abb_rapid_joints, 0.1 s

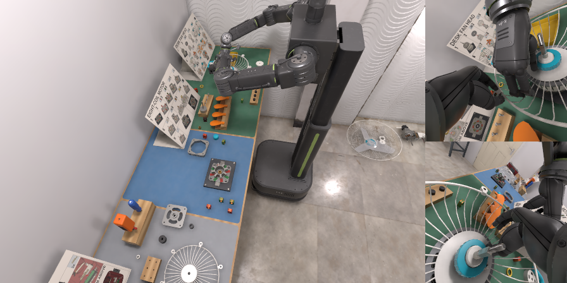R joints 47 51 -67 87 103 -59 -71, 472 -189 132, -1 5 -100, -1 100 5, 41, tips 12 16 104, 20 70 106, 5 70 105, -8 34 55, -18 33 50. L joints 72 5 -101 81 41 -51 59, 515 -129 159, 0 0 -100, -80 59 -1, 2, tips 14 -30 104, 13 -52 105, 6 -37 54, -8 -34 49, -18 -34 44. Torso joints 861. Base. Camera 159 982 1127, 22 -53 -82, -96 -25 -9
T_ROB_R: MoveAbsJ [47.0,50.7,-67.3,87.4,103.0,-58.6,-71.4], vmax, fine, tool0;
T_ROB_R: g_MoveTo 41.3;
T_ROB_R: Set_thumb [12.0,16.3,104.0];
T_ROB_R: Set_index [20.1,70.0,105.7];
T_ROB_R: Set_middle [5.4,70.4,105.4];
T_ROB_R: Set_ring [-8.4,33.7,55.1];
T_ROB_R: Set_little [-18.2,33.2,49.5];
T_ROB_L: MoveAbsJ [72.0,5.1,-101.4,80.6,41.1,-50.5,58.8], vmax, fine, tool0;
T_ROB_L: g_MoveTo 2.2;
T_ROB_L: Set_thumb [13.7,-29.8,103.9];
T_ROB_L: Set_index [12.9,-52.1,104.9];
T_ROB_L: Set_middle [5.7,-37.1,54.2];
T_ROB_L: Set_ring [-8.2,-34.4,48.9];
T_ROB_L: Set_little [-17.8,-33.7,44.1];
Set_torso [861.2];
Set_base [0.0,0.0,0.0];

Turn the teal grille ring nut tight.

T_ROB_R: MoveAbsJ [47.1,51.2,-65.9,83.2,106.1,-63.1,-79.3], vmax, fine, tool0;
T_ROB_R: g_MoveTo 48.4;
T_ROB_R: Set_thumb [9.0,8.3,104.0];
T_ROB_R: Set_index [20.1,69.8,105.7];
T_ROB_R: Set_middle [5.4,70.5,105.5];
T_ROB_R: Set_ring [-8.4,33.8,55.0];
T_ROB_R: Set_little [-17.5,33.3,48.8];
T_ROB_L: MoveAbsJ [72.1,5.2,-101.4,80.9,41.0,-50.7,58.9], vmax, fine, tool0;
T_ROB_L: g_MoveTo 0.0;
T_ROB_L: Set_thumb [13.3,-36.6,101.9];
T_ROB_L: Set_index [13.9,-45.7,102.9];
T_ROB_L: Set_middle [5.7,-38.1,53.2];
T_ROB_L: Set_ring [-8.4,-34.6,48.7];
T_ROB_L: Set_little [-17.8,-34.7,43.1];
Set_base [-0.1,-0.1,0.0];
